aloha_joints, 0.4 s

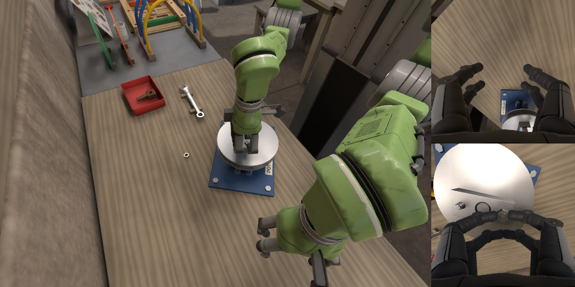R joints -38 0 24 86 126 140 98, 399 49 933, 1 0 -100, 42 91 1, 13, tips 18 -14 130, 18 14 131, -18 6 130, -18 -6 130. L joints 17 -10 52 68 125 142 -110, 473 317 975, 0 0 -100, 78 -62 0, 69, tips 18 42 146, 18 -43 147, -18 -43 146, -18 43 146. Torso joints 838. Base. Camera 635 324 1416, -29 -52 -80, -87 49 0
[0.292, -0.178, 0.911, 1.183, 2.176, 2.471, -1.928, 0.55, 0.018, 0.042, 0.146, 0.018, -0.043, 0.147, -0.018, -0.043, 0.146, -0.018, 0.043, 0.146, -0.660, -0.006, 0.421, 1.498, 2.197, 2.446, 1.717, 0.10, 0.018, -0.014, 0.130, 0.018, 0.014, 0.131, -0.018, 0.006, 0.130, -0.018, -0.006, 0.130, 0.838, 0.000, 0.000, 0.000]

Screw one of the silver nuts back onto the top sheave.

[0.292, -0.179, 0.911, 1.184, 2.177, 2.471, -1.929, 0.55, 0.018, 0.043, 0.146, 0.018, -0.043, 0.147, -0.018, -0.043, 0.146, -0.018, 0.043, 0.146, -0.665, -0.019, 0.489, 1.452, 2.184, 2.466, 1.370, 0.15, 0.018, -0.018, 0.130, 0.018, 0.018, 0.130, -0.018, 0.010, 0.129, -0.018, -0.010, 0.129, 0.838, 0.000, 0.000, 0.000]
